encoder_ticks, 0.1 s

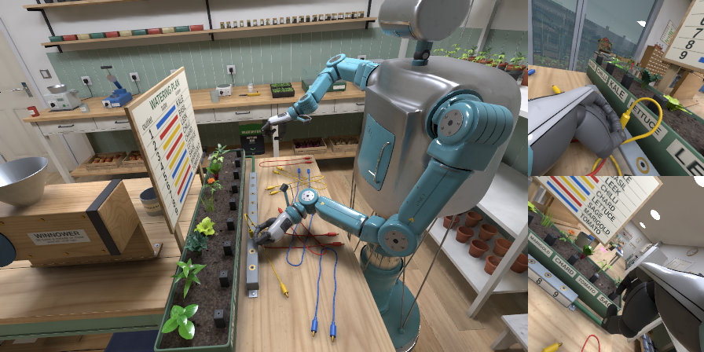R joints 103 84 -126 135 6 -49 89, 443 -332 175, 36 0 -93, 93 0 36, 12, tips 17 28 106, 18 66 108, 6 44 74. L joints 18 6 -45 87 -52 -74 153, 536 125 41, 86 -19 -48, -22 -98 0, 0, tips 20 -41 103, 20 -50 104, 7 -45 63. Torso joints 381. Base. Camera 479 718 652, 1 -84 -54, -100 3 -7
3224,3009,610,3583,2120,1487,3060,12,17,28,106,18,66,108,6,44,74,2247,2120,1532,3033,1452,1204,3794,0,20,-41,103,20,-50,104,7,-45,63,381,0,0,2048

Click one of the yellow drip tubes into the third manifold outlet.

3225,3009,611,3582,2121,1488,3060,12,17,27,107,18,66,108,6,44,74,2251,2118,1532,3024,1451,1207,3797,0,22,-61,90,24,-34,93,7,-45,63,380,0,0,2048
